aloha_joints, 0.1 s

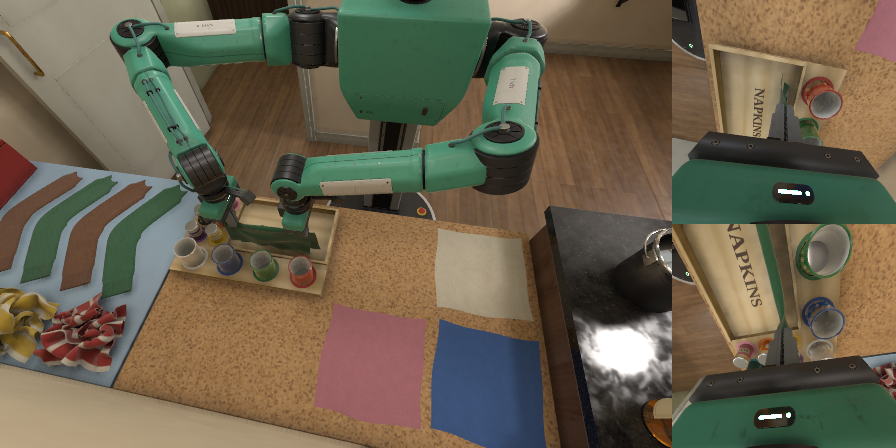R joints 105 71 -115 116 90 -79 -45, 493 -385 134, 0 0 -100, 100 -1 0, 2. L joints 97 -9 -103 81 -81 77 -2, 492 -195 134, -1 0 -100, 100 -1 -1, 2. Torso joints 625. Base. Camera 872 -23 817, -51 -12 -85, -18 98 -3
[1.685, -0.156, -1.804, 1.419, -1.415, 1.339, -0.036, 0.02, 1.840, 1.235, -2.002, 2.026, 1.572, -1.374, -0.785, 0.02, 0.625, 0.000, 0.000, 0.000]

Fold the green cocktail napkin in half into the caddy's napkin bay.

[1.674, -0.153, -1.814, 1.415, -1.423, 1.330, -0.039, 0.02, 1.823, 1.222, -2.005, 2.024, 1.560, -1.357, -0.774, 0.00, 0.625, 0.000, 0.000, 0.000]
